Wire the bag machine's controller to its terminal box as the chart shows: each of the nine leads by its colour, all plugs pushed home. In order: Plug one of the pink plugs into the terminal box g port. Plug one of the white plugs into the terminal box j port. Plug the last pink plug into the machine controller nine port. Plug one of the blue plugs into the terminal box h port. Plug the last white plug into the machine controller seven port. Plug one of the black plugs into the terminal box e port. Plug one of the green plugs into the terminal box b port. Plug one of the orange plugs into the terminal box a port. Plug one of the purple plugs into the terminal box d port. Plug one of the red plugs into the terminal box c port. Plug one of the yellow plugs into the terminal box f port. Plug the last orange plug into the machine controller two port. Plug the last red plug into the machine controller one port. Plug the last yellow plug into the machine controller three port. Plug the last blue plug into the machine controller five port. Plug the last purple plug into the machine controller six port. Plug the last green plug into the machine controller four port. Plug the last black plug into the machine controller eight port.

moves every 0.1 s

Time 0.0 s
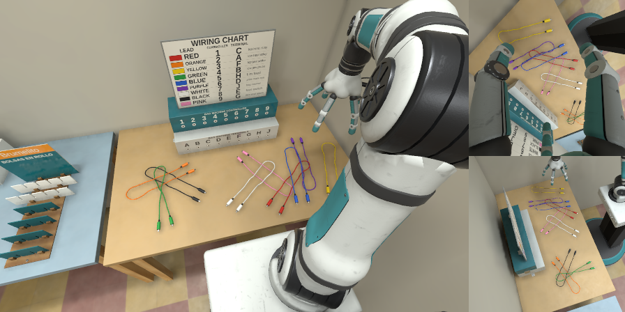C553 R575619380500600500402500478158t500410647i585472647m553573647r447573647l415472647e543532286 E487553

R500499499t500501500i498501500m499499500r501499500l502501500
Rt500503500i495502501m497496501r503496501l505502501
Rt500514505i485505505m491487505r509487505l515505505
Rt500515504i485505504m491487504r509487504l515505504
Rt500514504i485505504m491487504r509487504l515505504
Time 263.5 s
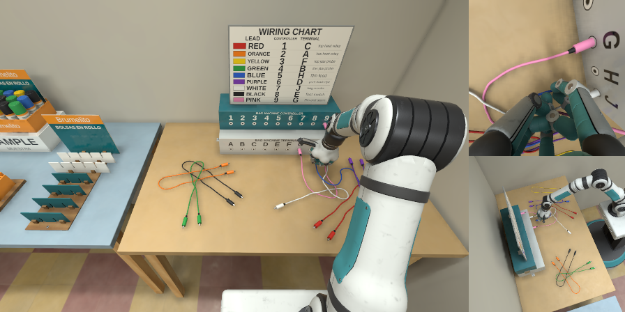C545 R587670405501598521597494525017t500524608i519499647m513513647r504494627l522509581e561551309 E500545

R500501510
hold
hold
hold
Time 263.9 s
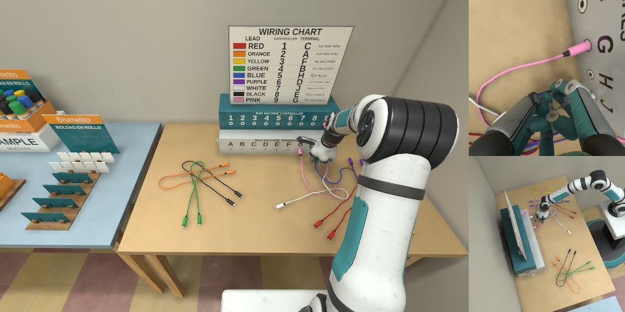C545 R587670407501598522596493526017t500523608i519499647m513513647r504494627l522509582e562553311 E500545

hold
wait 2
R499499505
R498499511
R497500512
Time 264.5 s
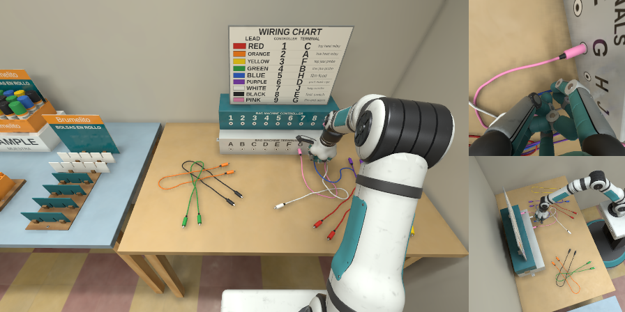C545 R586670409501598522596493526017t500523608i519499647m513513647r504494627l522509581e562554313 E500545

R498500511
R500499507
R500499503
R500498502
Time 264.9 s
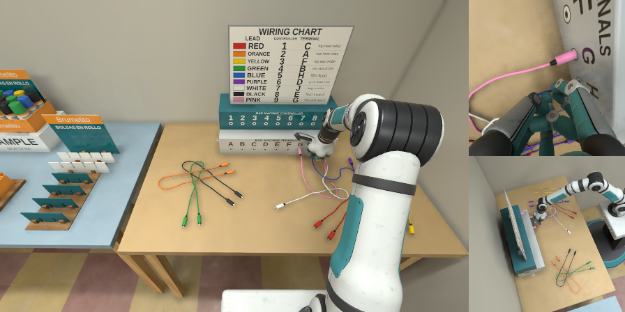C545 R586670413501598522596493526016t500523608i519498647m512513647r504494627l522509582e562556315 E500545

hold
R501499501
hold
hold
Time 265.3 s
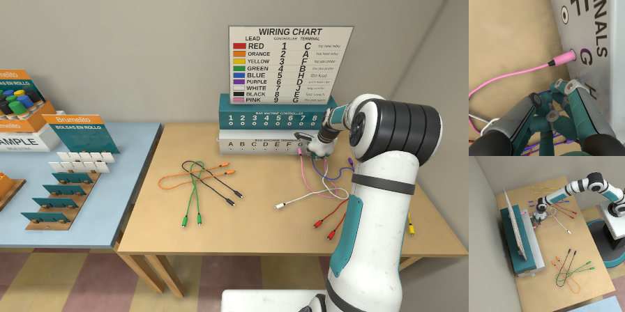C545 R586670414501598522596493526016t500524608i518498647m512512647r504494627l522509581e562557316 E500545

hold
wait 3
R502498501
R504497502
R503497503502501500500
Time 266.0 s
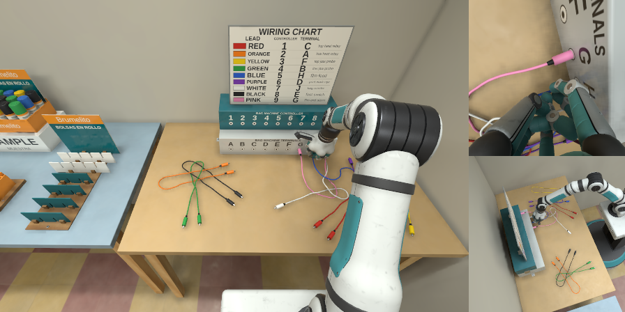C545 R586670414501598522596494526016t500524607i517497647m511512647r504494627l522509582e562557316 E500545

R501498505504503500500i492497500m493497500
R500499506504503500500i492496499m492497500
R500500506504503499500i492496499m492497499
R500500504504503500500i493499499m495496499
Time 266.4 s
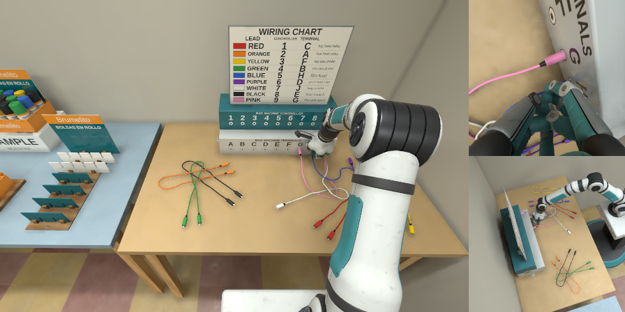C545 R586670416502596526597492522012t500523608i509493646m503510646r504494627l522509581e562557316 E500545

R500499502503502500500i497503500m500498500r506493489
R501499501t500504492i502504501m507500501
Rt500504492i504505500m511500501
Ri506506500m512499501
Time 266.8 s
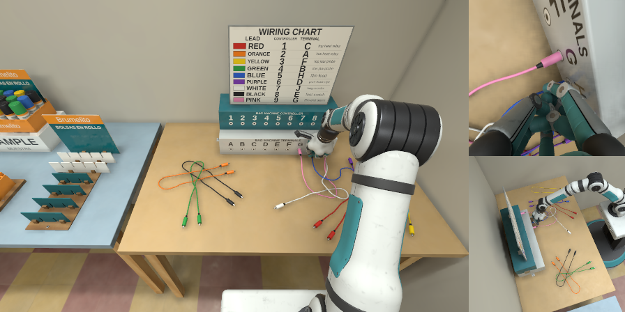C545 R587670417503596528598491520010t500524607i508492647m502508645r504494627l522510582e562557316 E500545

Ri510508501m512499500
R500498501t500504493i510508500m514501502
Ri505505500m506502502
Ri497501499m497500501
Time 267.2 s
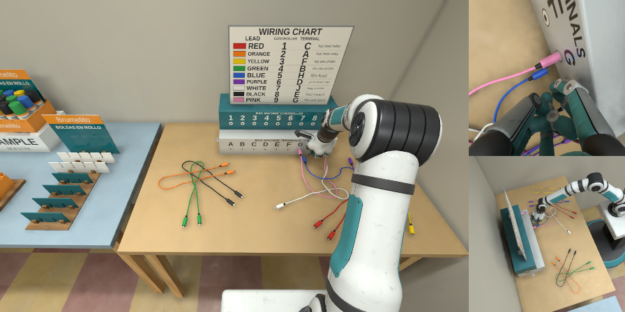C545 R586670417503596529598491520017t500524607i518498647m514511647r504494627l522510582e562557316 E500545

Rt500504492i494499499m494499500
Rt500504492m494498499
Rm496499499
Ri498500500
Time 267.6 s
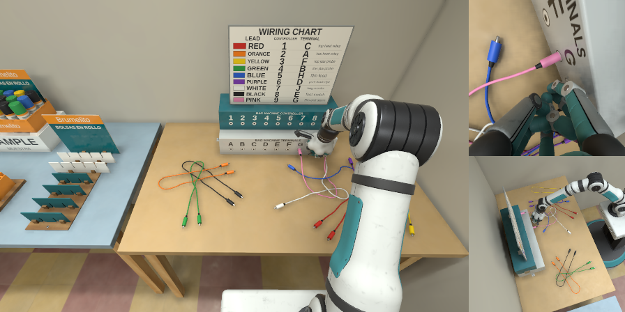C545 R586670417503596529598491520014t500524607i513496647m508510647r504494627l523510582e562556316 E500545

hold
hold
Rt500504493
hold
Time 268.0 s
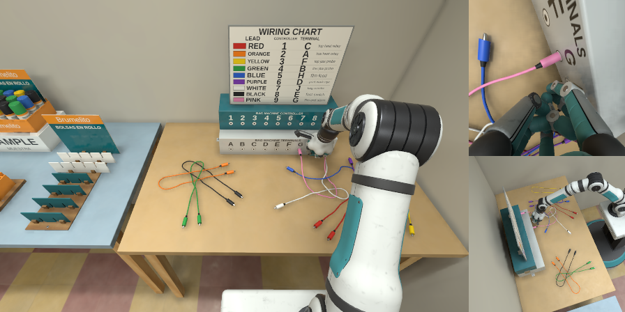C545 R586670417503596529598491520013t500523608i512496647m507511647r504494627l523509581e562556316 E500545

R500496498t500505492
R500488492
R500481484500499500500t500504492
R499479473500497500500
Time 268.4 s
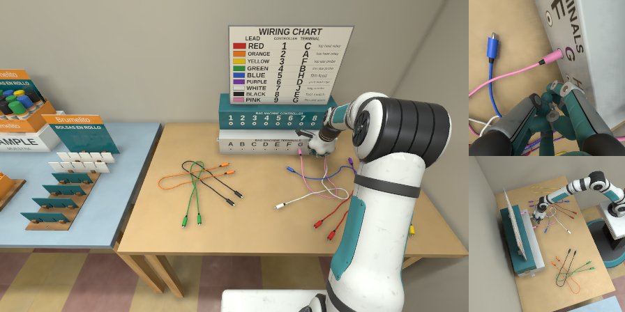C545 R586666414503596529597491520013t500524607i512496647m507511647r504494627l522510582e561553312 E500545

R496483467500492500500
R490491473501482500500
R486500483502474500500t500504493
R484506490502471501500
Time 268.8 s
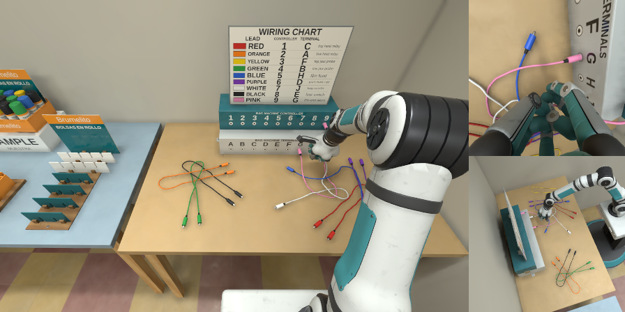C545 R583661404497595530592490539013t500523608i512496647m507511647r504494627l523509582e559546303 E500545

R485507494503471501500
R487506497503474501500t500504492
R489505498502479502500t500504492
R491504498501484502500
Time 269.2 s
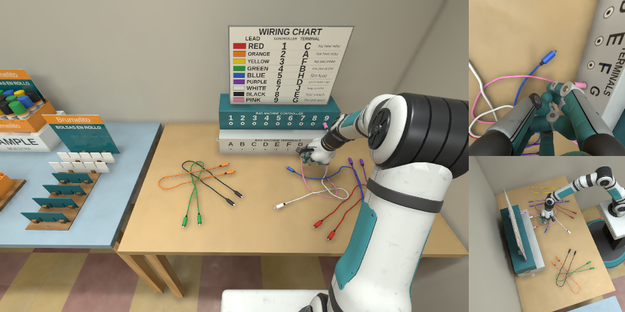C545 R576665402482594530567489574013t500524607i512496647m507511647r504494627l523510582e561547304 E500545

R494502498501489501500t500504492
Rt500504493
hold
hold
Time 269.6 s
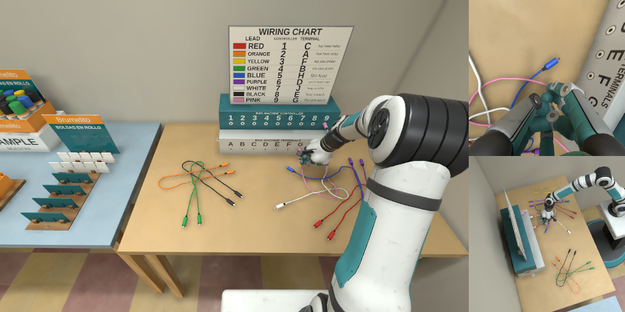C545 R574665402478593529559489580013t500524607i512496647m507511647r504494627l523510582e561548304 E500545

Rt500504492
Rt500504492
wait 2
Rt500504493i506498500m504505501
Rt500505493
Ri506498500
Rt500504492i505499500m503503500
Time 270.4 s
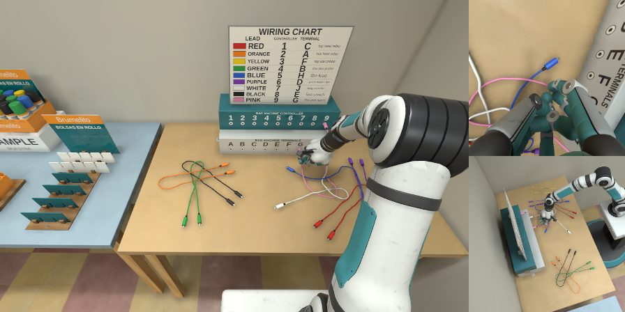C545 R574665402478593529559489580017t500524607i516494647m511515648r504494627l522510582e561548305 E500545

Ri503499500m501502499
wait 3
Rt500504493
hold
hold
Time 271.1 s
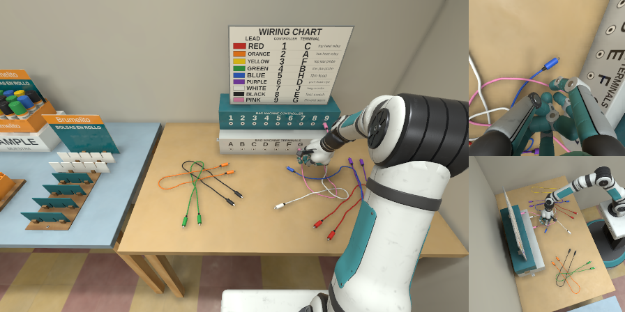C545 R574665402478593529559489580018t500523608i519494647m512517647r504494627l523509581e561548305 E500545

R494507497500498500500
R488515494500497500500r506493489
R485520493500496500500t500505491r506493489
R487521493500497500500
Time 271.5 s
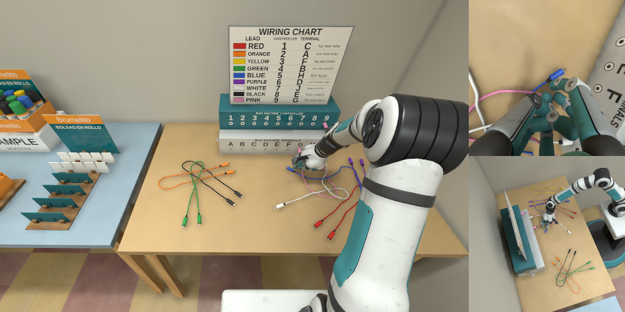C545 R569673400477593527556489582018t500524607i519494647m512517647r504494627l522509581e560549306 E500545

R492519496501498500500
R497513498
R500507498500500500500
hold
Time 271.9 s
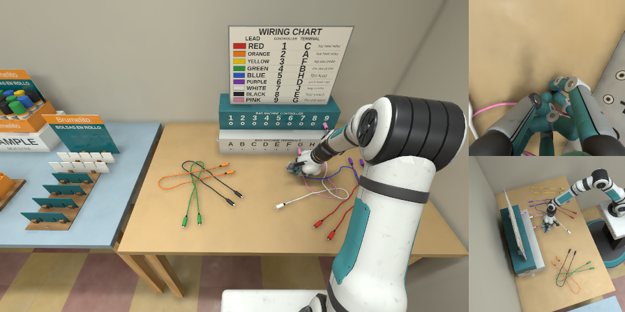C545 R567678399477593528555489583019t500524608i519494647m512517647r504494627l522509581e560551309 E500545

hold
hold
hold
Ri494502500m496494500
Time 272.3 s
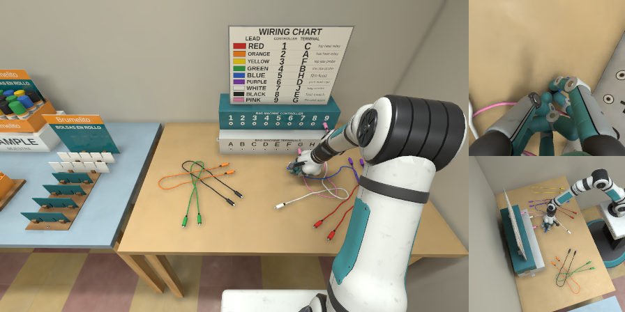C545 R567678399477593528555489583018t500524608i519494647m511517647r504493627l522509581e560551309 E500545

hold
Ri494502500
Ri494503499m496494498
Ri494503499m496492498
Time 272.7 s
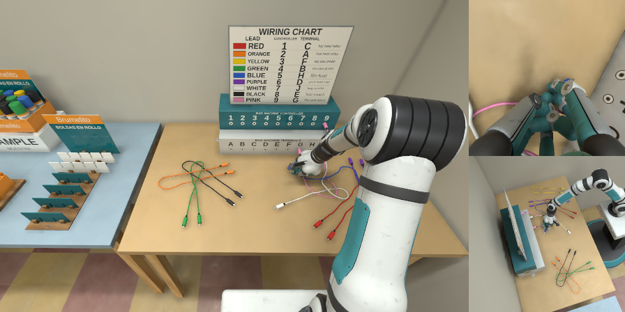C545 R567678399477593528555489583014t500524608i513495647m507512647r504494627l522509581e561551309 E500545

Ri494504499m496492497
Ri494505498m497490497
Ri494507497m498490495
Ri494509495m501491496
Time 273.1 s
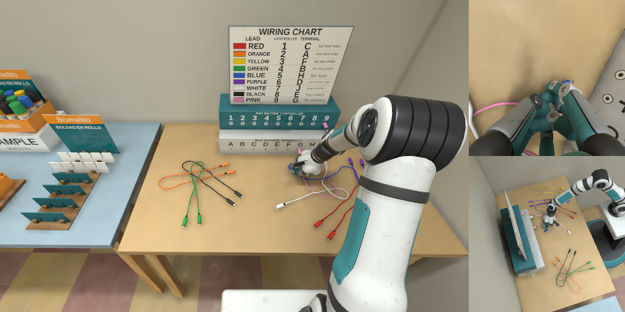C545 R567677399477593528555489583012t500524607i511494648m505510647r504494627l522510582e561551309 E500545

Rt500504492i497510496m505494498
hold
hold
hold
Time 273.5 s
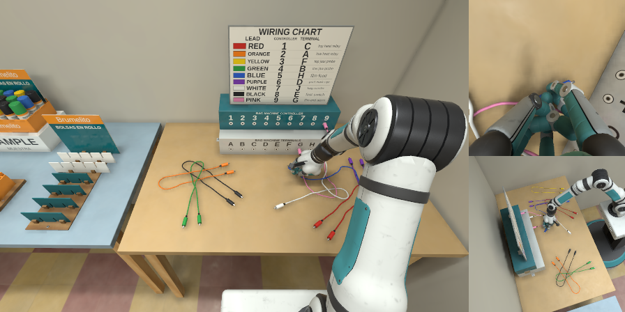C545 R567678399477593528555489583014t500524608i512496648m507511648r504494627l523510582e560551309 E500545

R500500500
hold
hold
hold
R500498499
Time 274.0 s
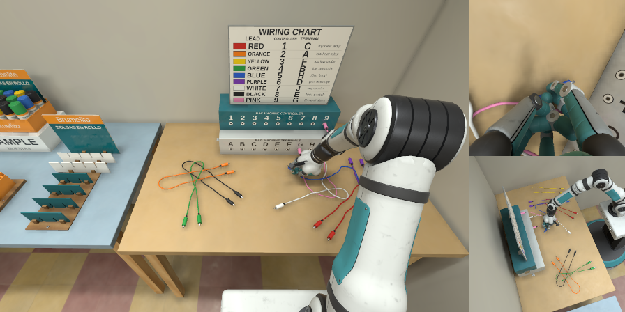C545 R567678399477593528555489583014t500524607i512496648m507511648r504494627l522510582e560551309 E500545

R500496499
R500492500
R500488499
R501486499
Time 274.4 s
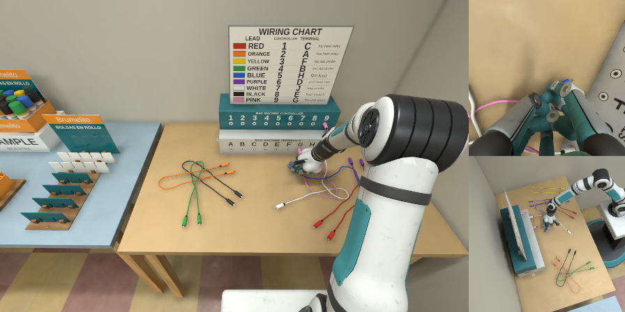C545 R567675399477593528555489583014t500524608i512497648m507511648r504494627l523509581e560550307 E500545

R501487499
R500489499
R500493499
hold
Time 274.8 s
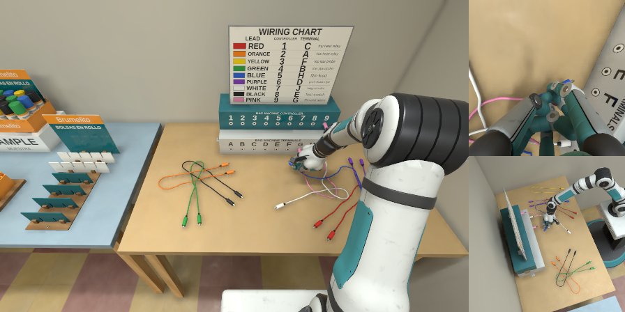C545 R567670399477593528555489583014t500524607i512497648m508511648r504494627l522510582e559548305 E500545

hold
hold
hold
R500498499
hold
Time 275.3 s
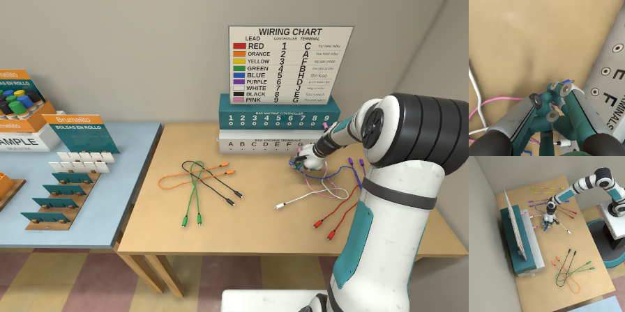C545 R567670399477593528555489583014t500524606i512497648m508511648r504494627l522510582e559548305 E500545

hold
hold
R503497499500507500500
R506495499500515500500
R508494498500519500500
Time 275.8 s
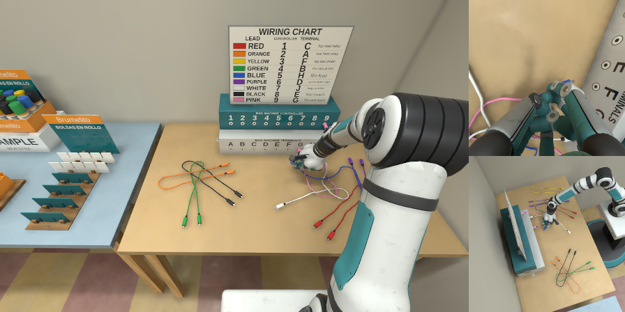C545 R569669399480593530564489576014t500524608i512497648m508511648r504494627l523509581e559547304 E500545

R508494498499521500500
R508494499499522499500
R508494500500522499500
R508495499500522500500
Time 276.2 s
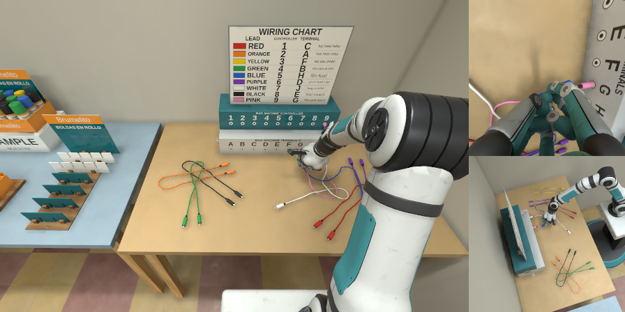C545 R572667399491594534585489552014t500524606i512497648m508511648r504494627l522510582e557545301 E500545

R508496498499522500500
R509496499499521500500
R510497499499521500500
R511499500499521500500
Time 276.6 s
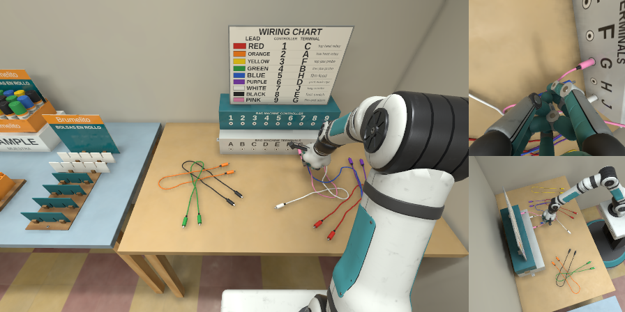C545 R577666399502594533597490522014t500524608i512497648m508511648r504494627l523509581e556544300 E500545

R512501500499520500500
R514504503499518500500
R515505508499513500500
R512505514499501500500
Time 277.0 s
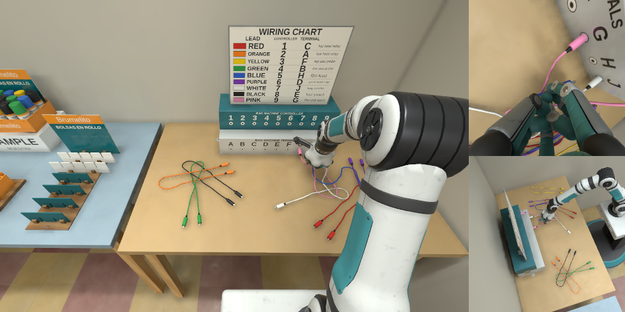C545 R583668401510595530599490497014t500524606i512497647m508511648r504494627l522510582e557546303 E500545

R507505517499491500500
R504504516499489500500
R502502512499490500500
R501500507500493500500
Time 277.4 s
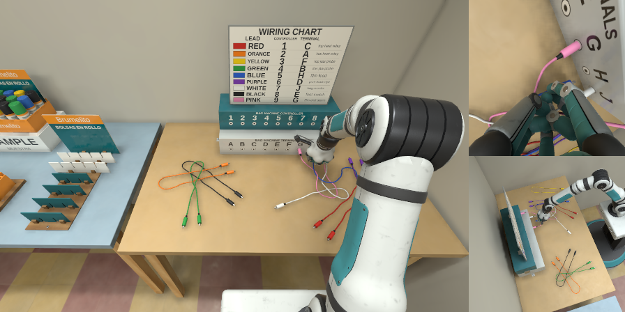C545 R584670407506595529599491509014t500524607i512497647m508511648r504494627l523510581e559551309 E500545

hold
hold
hold
hold
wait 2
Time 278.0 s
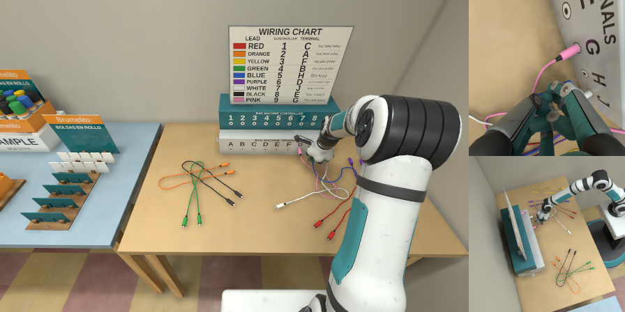C545 R584670408505595529599491513014t500524607i512497647m508511648r504494627l522510581e560551309 E500545

R500501505
R500503511
R500503512
R500501511
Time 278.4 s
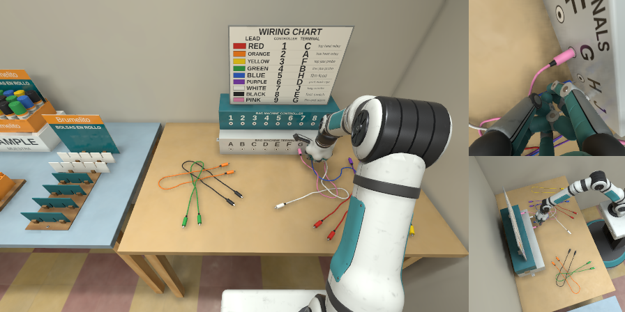C545 R584671412505596529599491513014t500524607i512497647m508511648r504494627l522510582e560553312 E500545

R500500507
R500499504
R501498502
R501499501
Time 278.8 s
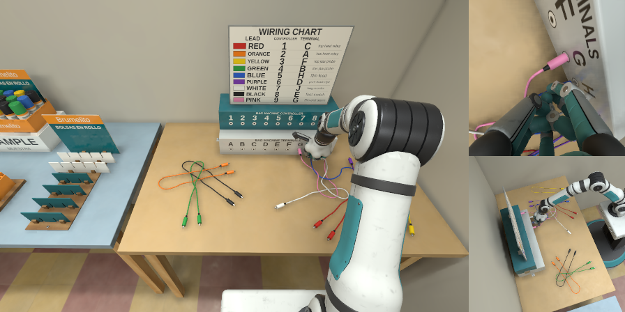C545 R584671415505595529599491513014t500524607i512497647m508511648r504494627l523510581e560555314 E500545

hold
hold
R500499500
hold
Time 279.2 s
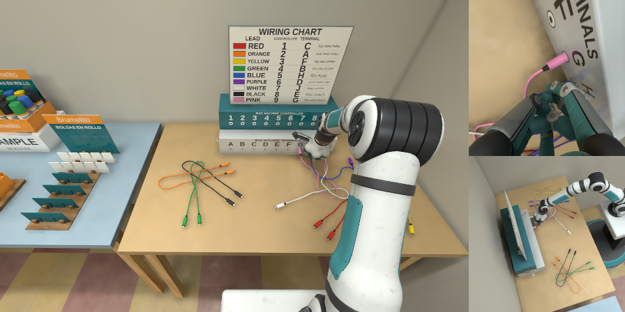C545 R584671415505595529599491513013t500524606i511496647m507511648r504494627l522510581e560555314 E500545

hold
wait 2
R502498500500499500500
R503497501500497500500
R503496501499496500500
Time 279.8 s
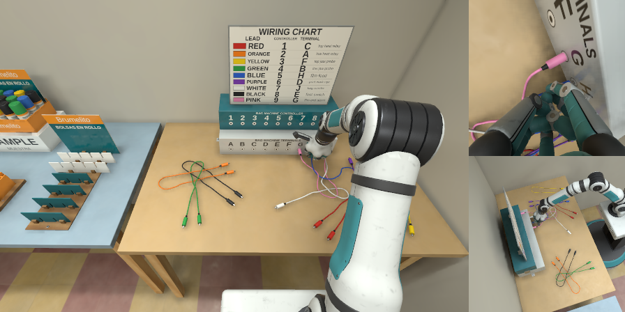C545 R585671415504596529598491516013t500524606i510496647m506510647r504494627l522510582e560555314 E500545

R504496501499496501500
R504496501499496501500
R504496501500496500500
hold
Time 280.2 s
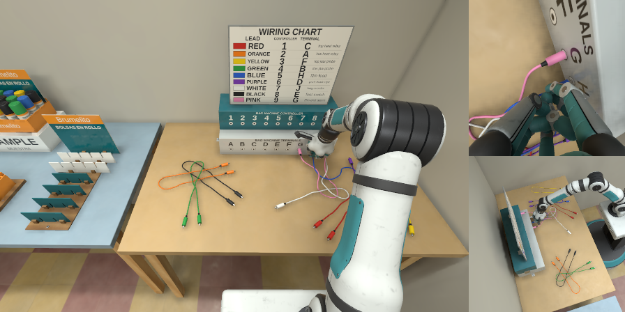C545 R586669416502596528597491522013t500524608i510496646m506510647r504494627l523510581e561556315 E500545

R501498502
R500499503500500500500
R500499503i503501500m502500500
Rt500504492i506502501m504500500
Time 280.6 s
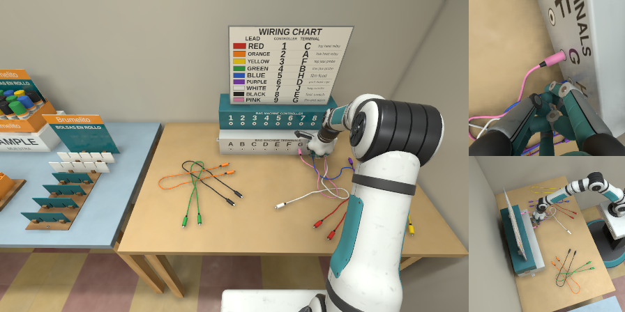C545 R586670416502596527597492522012t500524606i509495646m504510646r504494627l522510581e562556315 E500545

R501498503i508503502m507500500
Ri511505503m510499501
Ri513507504m513499502
Rt500504493i513507505m513499503
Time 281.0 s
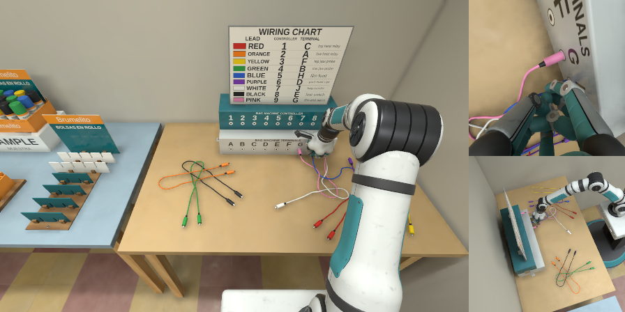C545 R586669417502596527597492522013t500524608i511494646m507510646r504493626l523509581e562556316 E500545

hold
hold
hold
hold
R502498503501496500500
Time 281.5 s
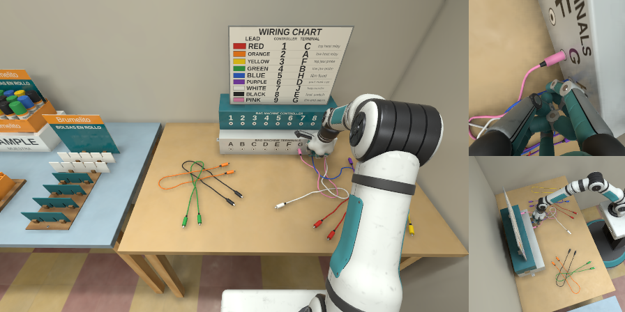C545 R586669416502596527597492522014t500524607i512494647m508510646r504494627l523510581e562556316 E500545

R504498504501493500500
R504499504
R503499505
hold
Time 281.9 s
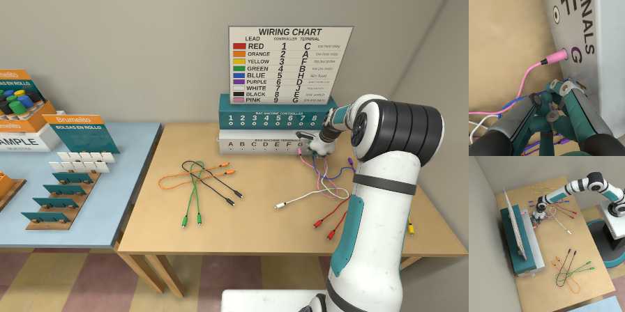C545 R587670417500596527596492528013t500524607i512494647m508510646r504494627l522509582e563557316 E500545

R501499505
R500499505
R500498505
hold
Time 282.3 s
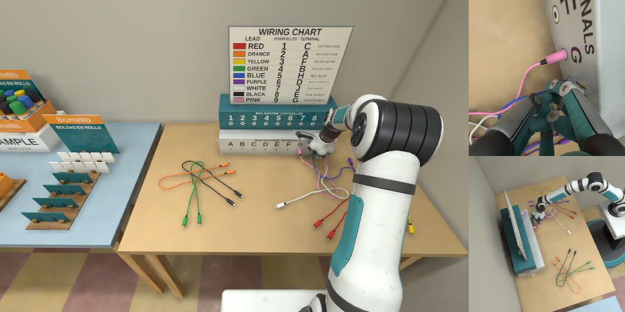C545 R587670417500596527596492528013t500524607i511494647m507510646r504494627l523510581e563557317 E500545

Ri500505499m500500501
Ri500507498
Ri501510498m499498501
Rt500504492i504510499m503497502
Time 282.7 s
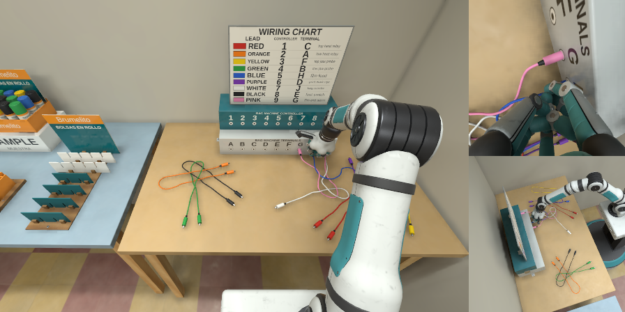C545 R587669417500596527596492528012t500524606i508494645m503511646r504494627l522510582e563557316 E500545

Rt500504492i506509501m507497502
Ri509508503m511497502
hold
Rt500504493i506498500m504505501
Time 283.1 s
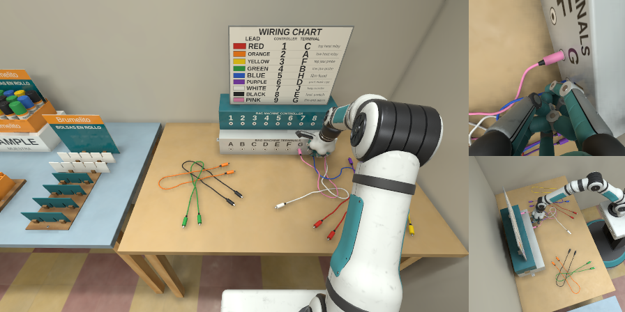C545 R587669417500596527596492528013t500524607i509495645m504511647r504493627l523509581e563557316 E500545

Ri506498500m503506501
Rm502506501
Rt500504492i507499500m503506500
Rt500504492i507501500m504505500
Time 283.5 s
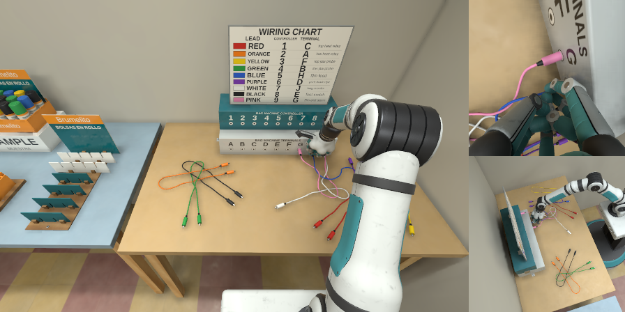C545 R587669418500596528596492528016t500524606i512492644m506516648r504494627l522510581e563557316 E500545

Ri508503500m504505500
Rt500504493i508502500m505505501
Ri507501499
Ri506499499m502502500
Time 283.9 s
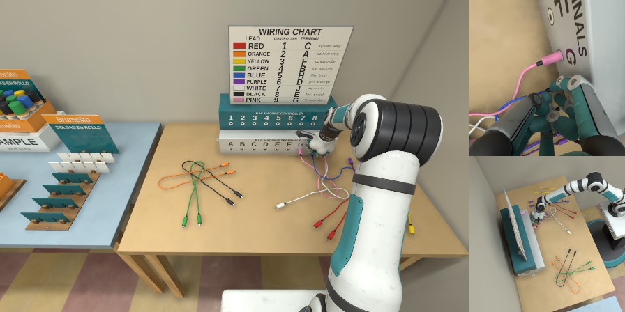C545 R587669418500596528596492528021t500524608i521495643m511521648r504493627l523509581e563557316 E500545

R500499499500499500500i506496499
Ri504496502m502500500
R501499499500500500500i501498503m503500499
Rt500505491i496500502
